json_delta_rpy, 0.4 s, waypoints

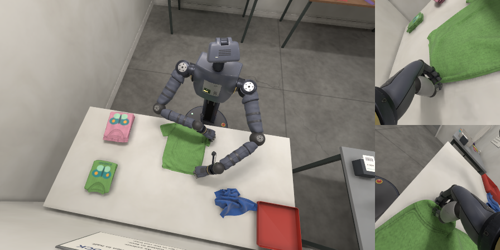R 333 95 16, 0 0 -100, -21 98 0, 3, tips 16 40 122, 21 57 124, 4 59 124, -12 56 121, -28 58 110. L 620 120 15, 0 0 -100, -38 93 0, 0, tips 16 -42 122, 21 -57 124, 4 -58 124, -12 -56 122, -27 -57 109. Base. Camera 857 113 1298, -39 -15 -91, -37 93 1

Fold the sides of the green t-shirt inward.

{"right": {"position": {"x": 0.7, "y": -1.2, "z": -1.2}, "rotation": {"roll": 0.1, "pitch": 0.0, "yaw": -0.6}, "grip": 0.01, "thumb": {"thumb_x": -0.3, "thumb_y": 4.8, "thumb_z": -0.7}, "index": {"index_x": -0.6, "index_y": -4.4, "index_z": -0.3}, "middle": {"middle_x": 0.0, "middle_y": -2.6, "middle_z": 0.1}, "ring": {"ring_x": 0.0, "ring_y": -3.5, "ring_z": 0.0}, "little": {"little_x": -0.1, "little_y": -3.6, "little_z": 0.0}}, "left": {"position": {"x": -0.3, "y": 0.4, "z": -2.0}, "rotation": {"roll": 0.2, "pitch": 0.1, "yaw": 0.0}, "thumb": {"thumb_x": 0.0, "thumb_y": -4.9, "thumb_z": -2.0}, "index": {"index_x": -0.1, "index_y": 2.9, "index_z": -0.6}, "middle": {"middle_x": 0.0, "middle_y": 0.5, "middle_z": 0.1}, "ring": {"ring_x": 0.0, "ring_y": 1.4, "ring_z": 0.0}, "little": {"little_x": 0.0, "little_y": 1.4, "little_z": 0.0}}, "base": {"forward": -0.1, "left": 0.0, "turn_left": 0.0}}
